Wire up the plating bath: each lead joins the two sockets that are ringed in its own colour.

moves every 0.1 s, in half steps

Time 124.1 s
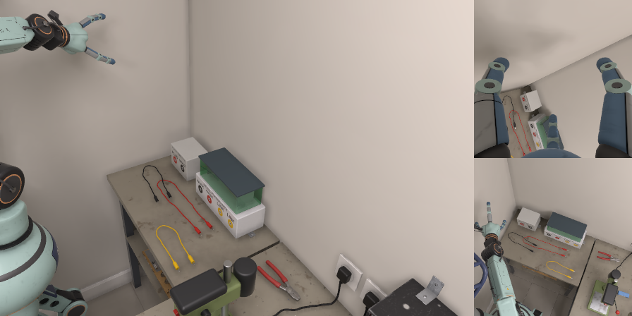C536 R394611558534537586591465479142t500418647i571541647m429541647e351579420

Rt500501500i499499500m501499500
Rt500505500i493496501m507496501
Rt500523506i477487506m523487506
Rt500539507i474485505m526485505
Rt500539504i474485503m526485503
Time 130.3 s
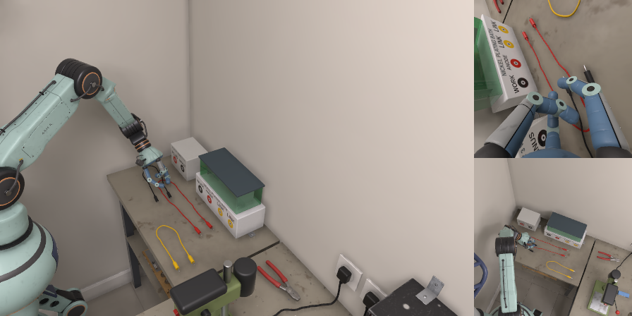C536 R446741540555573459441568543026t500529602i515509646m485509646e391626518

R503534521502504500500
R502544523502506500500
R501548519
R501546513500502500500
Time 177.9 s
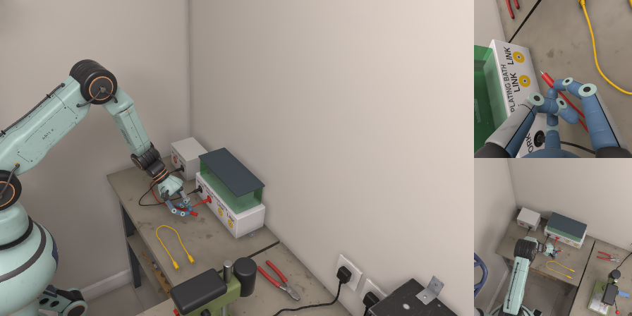C536 R472742507564573476434568530014t500529602i509504644m493503643e409618497

R434456580500464502500
R431466586501462504500
R430476587501462504500
R430484589500460502500
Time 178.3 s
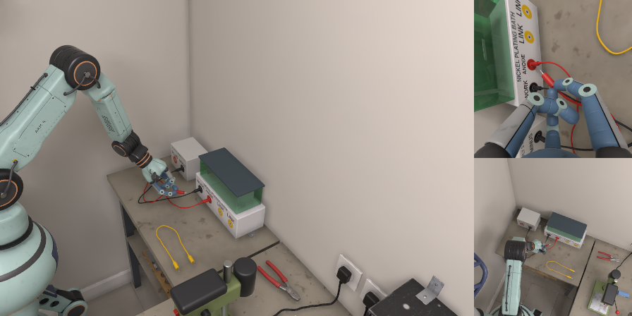C536 R458736523567574492427567513015t500529602i509504644m493503643e397610500

R432492590500460502500
R433498592501460502500
R435502595501458502500
R436508595500456502500
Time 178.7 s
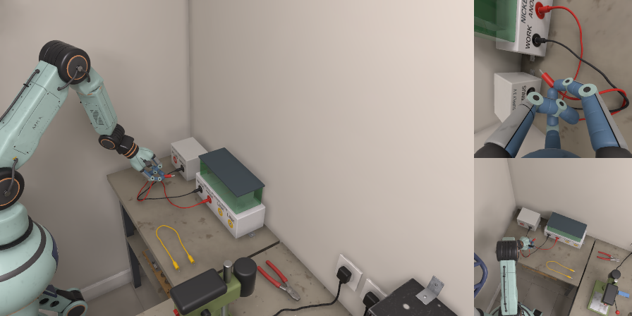C536 R443735544565575512426566490014t500529602i509504644m493503643e389608505

R443518595500458502500
R449526596500458502500
R461534595500456500500
R477542591499458498500
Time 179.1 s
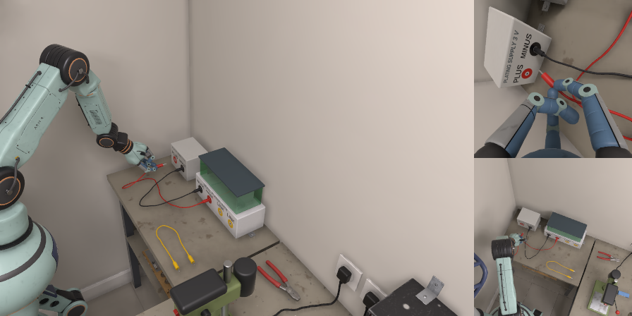C536 R431741567557575533434566464014t500529602i509504644m494503643e385614512

R502542575499466498500
R521536557500476498500
R528522534503488497500
R522510518
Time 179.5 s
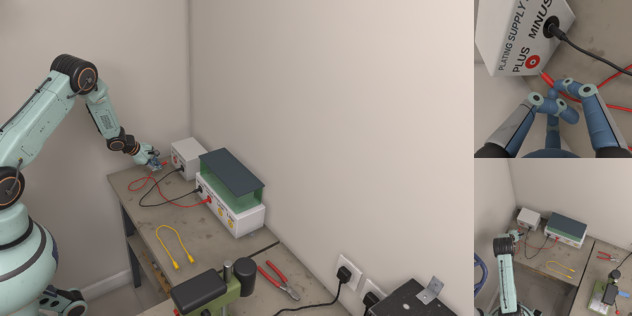C536 R435747579554574541442567454014t500529602i509504644m494503643e388623517

R513502507502500499500
hold
hold
hold
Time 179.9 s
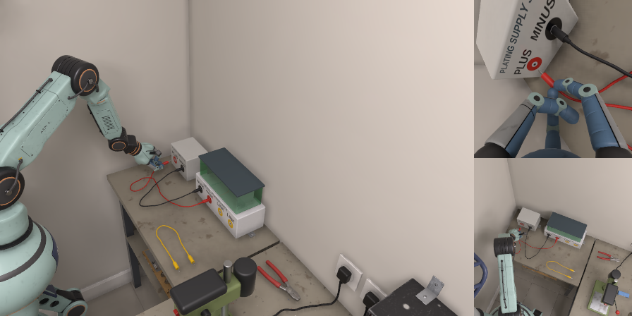C536 R435747579554573541442568455014t500529602i509504644m494503643e389624517

R505498503497502505500
R509496506493504511500
R511496507492504515500
R508496508492502515500
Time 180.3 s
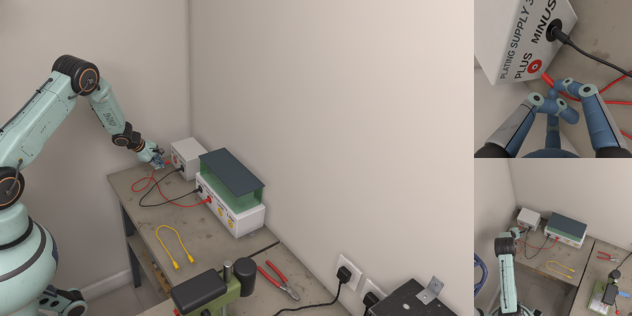C536 R437747580549579537436561453014t500529602i509504644m494503643e390623516

R509496506490502514500
R508498508491502512500
R508498510496500509500
R508498508
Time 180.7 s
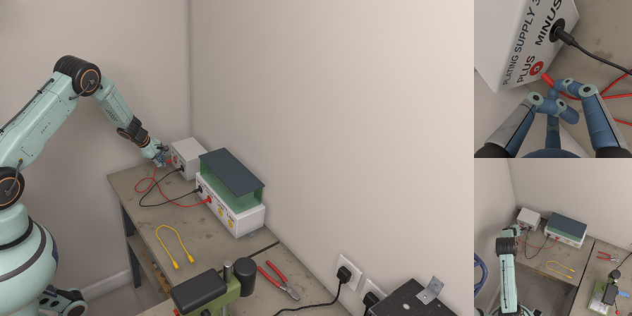C536 R439746582543584533431554451014t500529602i509504644m494503643e391623516

R509500504
R507500504
R507500504
R510500502
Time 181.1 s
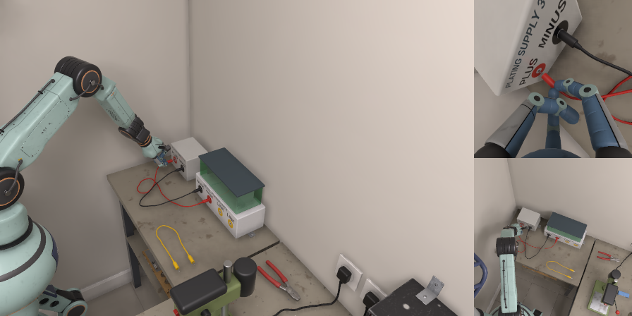C536 R440746583542585533431553451015t500529602i509506644m494505643e392624516

R508500502
hold
hold
R499498498
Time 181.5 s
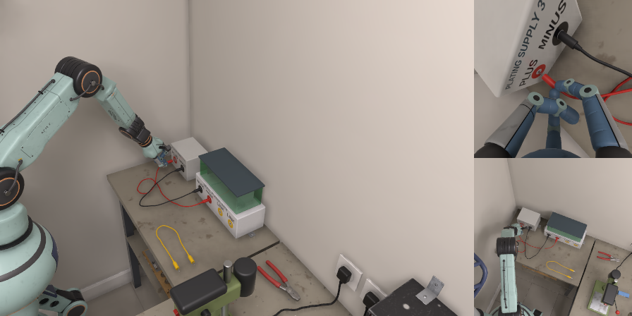C536 R440746583542585532431553451016t500529602i509507645m494506643e392624516

R491498494
R486500490
R486500490
R491500494
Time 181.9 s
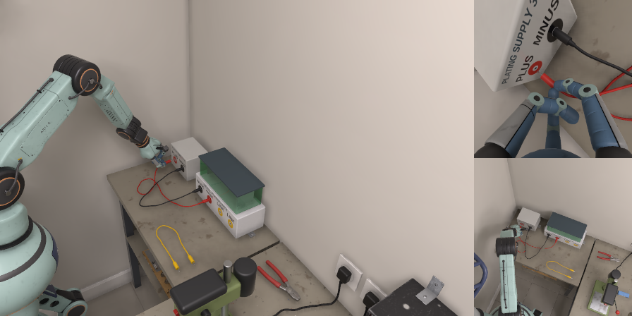C536 R438746581543584533431554451014t500529602i509505644m494504643e391622515

hold
hold
hold
R506500501495502505500
R509502506493502511500
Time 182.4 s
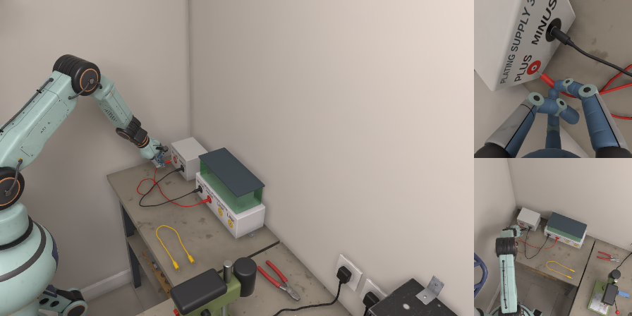C536 R438746581542585531430552450015t500529602i509505644m494504643e391623515

R506502510
R506500508
R507498506
R507500504
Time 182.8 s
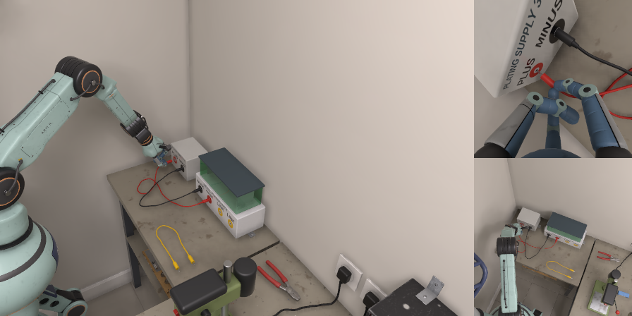C536 R439746582539587530429549450015t500529602i509505644m494504643e392624515

R507500506
R507498506
hold
hold
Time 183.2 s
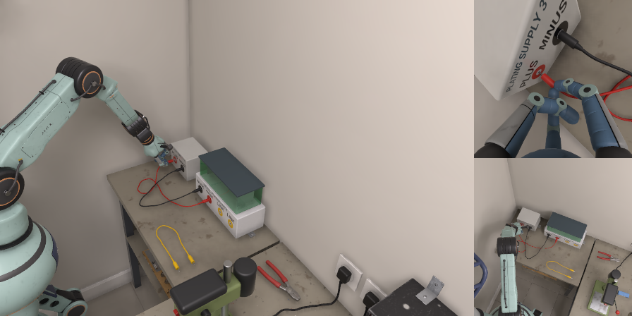C536 R440746583539587530429549450015t500529602i509505644m494505643e392624516

hold
R507498504
R511498507
R512498509
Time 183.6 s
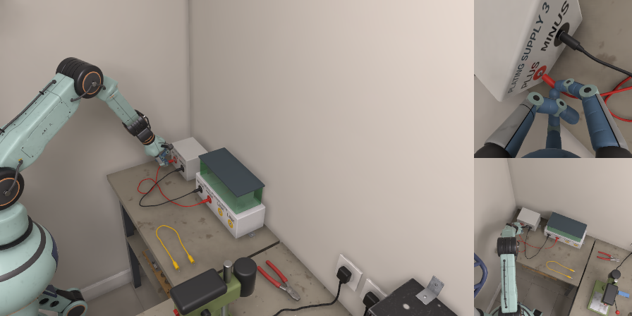C536 R441746583539587530428549450016t500529602i509507645m494507643e393625516

R512498509
R511498507
R507498504
R502500500500500500500
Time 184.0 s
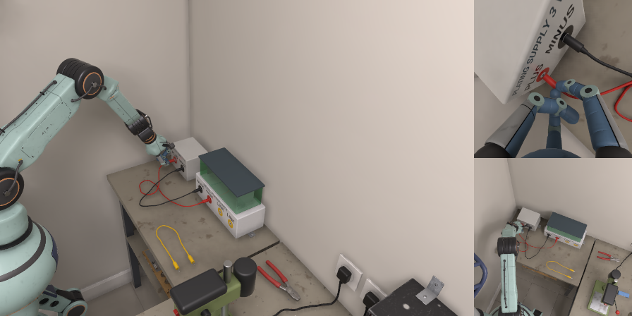C536 R442746584539587530428549450018t500529602i509509645m494508644e393625516

R500502500
R500502500
R500502500
hold
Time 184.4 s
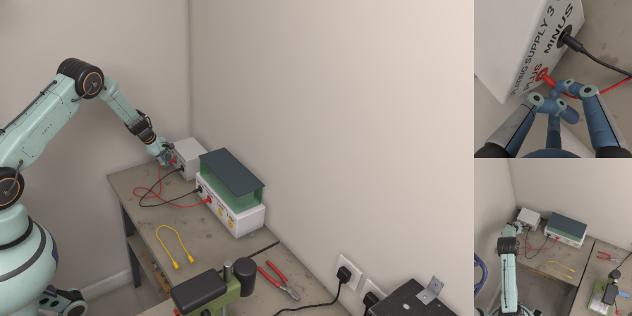C536 R442746584539587529428548450016t500529602i509507645m494506643e393625516

hold
Ri506504499m495503499
Ri511506499m489506499
Ri511506498m489506498
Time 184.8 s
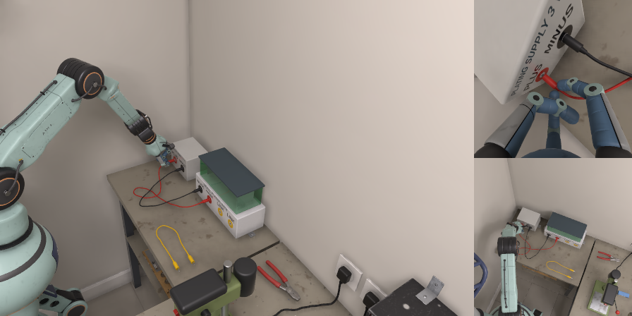C536 R442746584539587529428549450025t500529602i515510643m488509642e393625516

Ri507503500m491504501
Ri500499502m498500503
Ri497497504m501498504
Ri496497503m503497503
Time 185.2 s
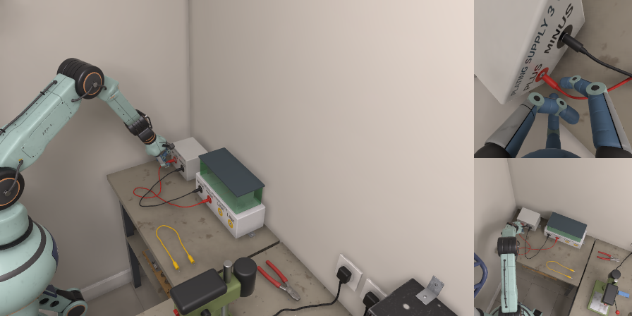C536 R442746584539587529428549450030t500529602i517511646m483511645e393625516

hold
hold
Ri499499500
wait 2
R497500497
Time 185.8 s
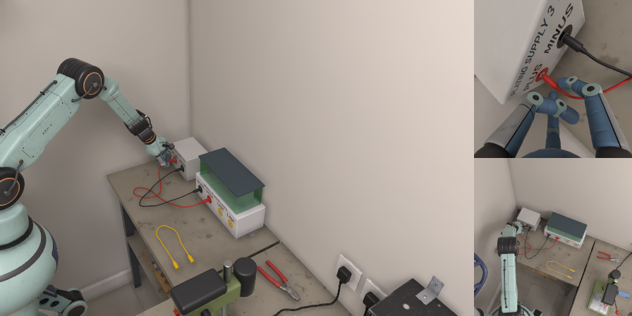C536 R442746584539587529428549450026t500529602i515509647m485509646e393625516

R493500496500502498500
R493502496501502490500
R497504497501502482500
R499504498502504478500
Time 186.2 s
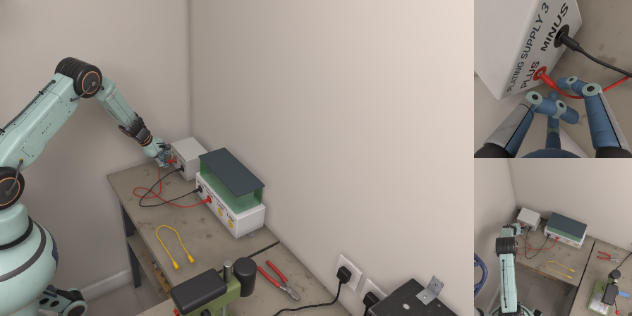C536 R441747583547583529432555451026t500529602i515509647m485509646e391625517

R498502500502504478500
R498502501502502484500
R501500502
hold
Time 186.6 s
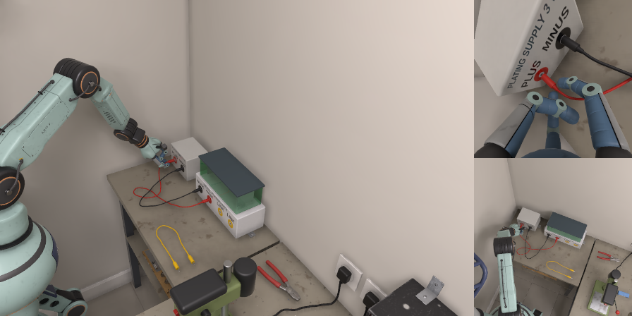C536 R441747583554579529437562453026t500529602i515509647m485509646e389626519

R502500500
hold
hold
Ri490494499m509494500
Ri483490492m517490492
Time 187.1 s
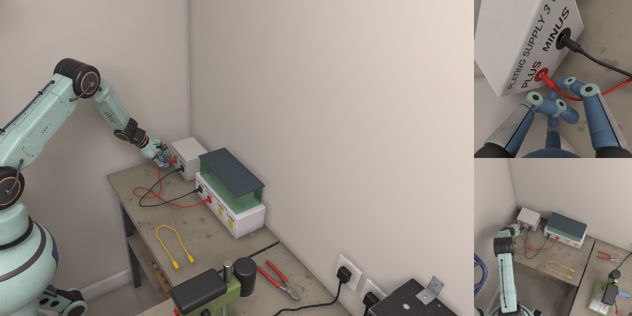C536 R441747583554579529437561453019t500529602i510506646m489506647e389627519

Rm515491492
Ri483491488m518490487
Ri478491484m522490484
Rm522492485
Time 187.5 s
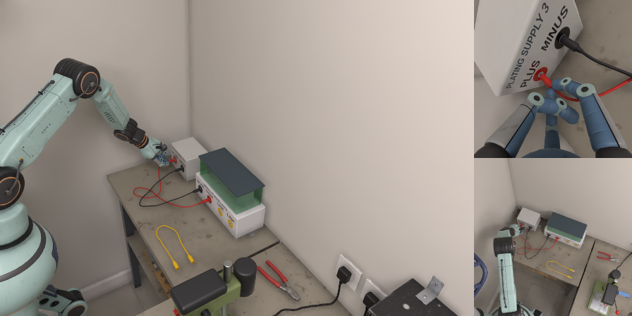C536 R441747583554579529437561453014t500529602i508501644m492501644e389627519

Ri478494485
Rm521494486
Ri479494486
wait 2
R509496506
R512496509
R516496510
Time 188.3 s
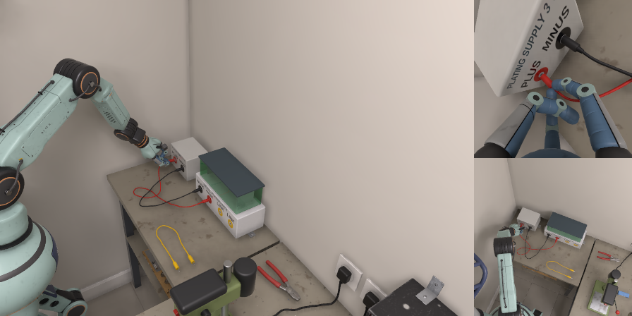C536 R441747583554579529437561452014t500529602i508502644m492502644e389627519

R519496513
R523494514
R525494515
R529496518
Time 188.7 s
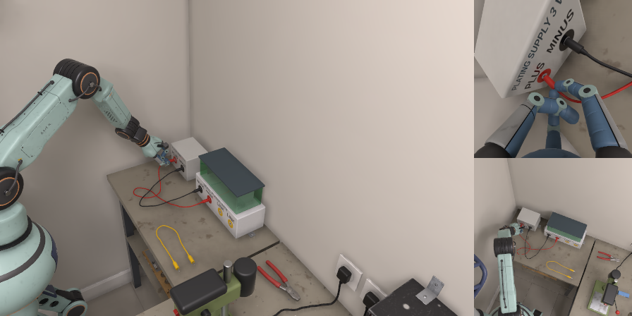C536 R442746584554579529436561452017t500529602i508507645m492507645e390627519

R529496518
R527498515
R520498511
R513500507
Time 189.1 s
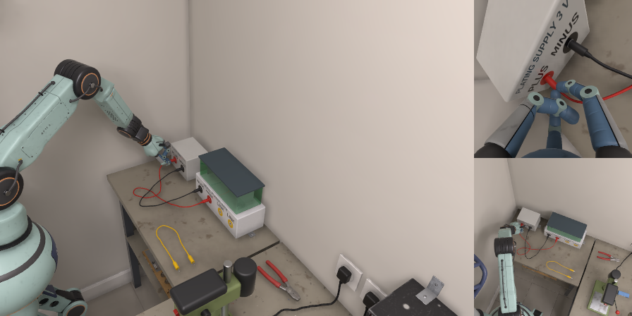C536 R444746585554579529436560452020t500529602i508510645m492510645e390627519

R504504501
R493508494
R486508488
R488504491m521492486
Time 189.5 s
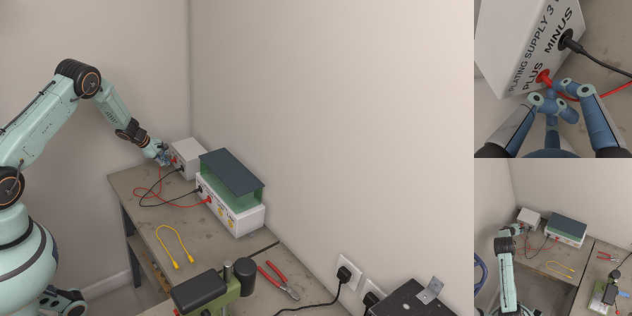C536 R442747584554579529437561453013t500529602i507501643m491500644e389627519

Ri480496487m521496487
Ri481499489m521499488
Rm519499489
Ri501502500m499502500
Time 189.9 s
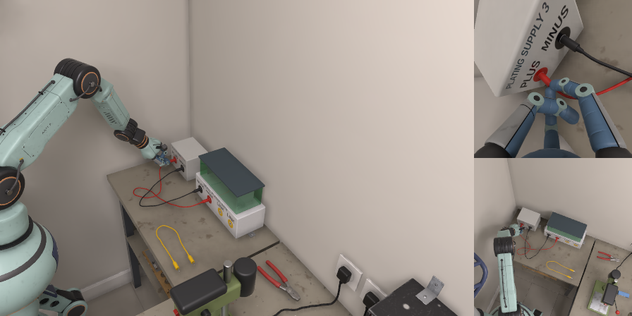C536 R441747583554579529437562453012t500529602i507499643m493499643e389627519

Ri513507501m487507501
Ri511506500m489506500
Ri514508502m486508502
Ri504505503m496505503
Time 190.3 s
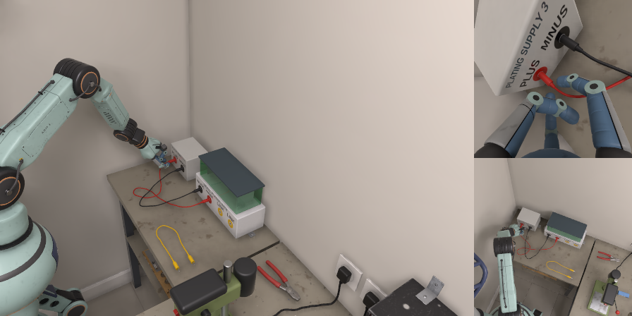C536 R441747583554579529437561453030t500529602i519506644m480506644e389627519

Ri499503503m501503503
Ri495501502m505501502
hold
Rm503500500
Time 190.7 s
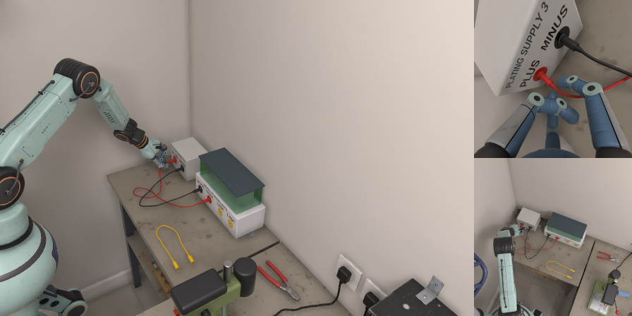C536 R441747583554579529437561453027t500529602i516508647m484508647e389627519

Ri499500500
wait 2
R499490489
R497478472498502501500
R504472437497510503500
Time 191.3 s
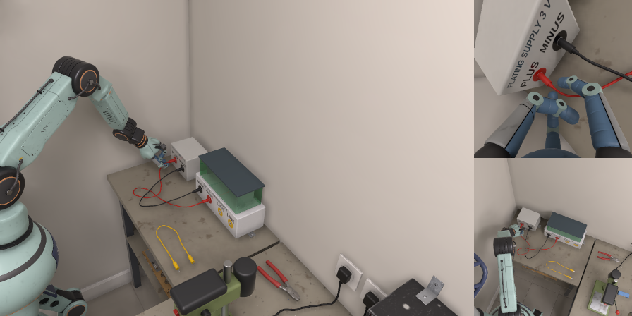C536 R441745580554579529436561453026t500529602i515508647m485508646e389624517

R513474408497518503500
R522480390497526503500
R524486382497530503500
R528492381498534501500
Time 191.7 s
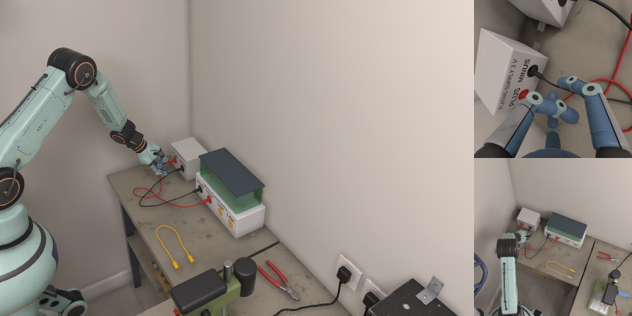C536 R445740558556581518428559464026t500529602i515508647m485508646e391614509

R531496378496536501500
R531500380498536501500
R531500380498538500500
R532504382499540498500
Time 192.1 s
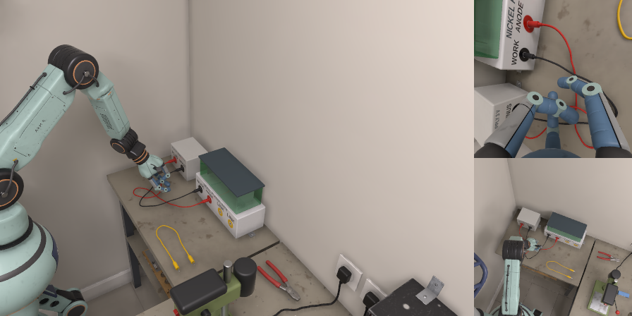C536 R451740532558581502420558483026t500529602i515508647m485508646e396610501

R532504382499540498500
R535506381499542496500
R534508383500542494500
R534510385500542494500
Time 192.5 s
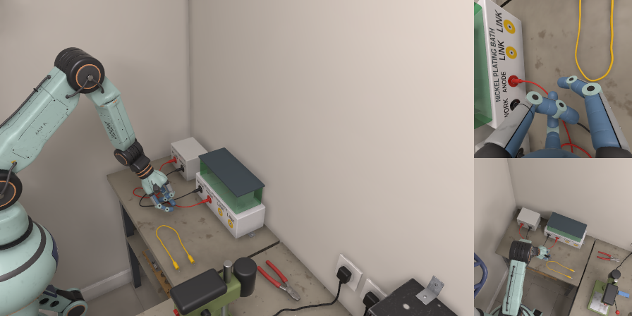C536 R459741506559579484421560508026t500529602i515508647m485508646e403610494

R534512385500542492500
R535514389501542490500
R534516393501544488500
R529518410503538488500
